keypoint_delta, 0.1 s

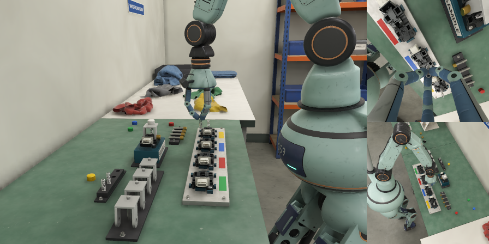R 51 250 966, 0 100 -1, -41 1 91, 4, tips 0 -9 146, 10 5 146, -9 5 146. Base. Camera 364, 0 27 96, 100 2 0

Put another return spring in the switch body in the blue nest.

R517528514500500506504500498t500510495i486494492m513493492 B500500500
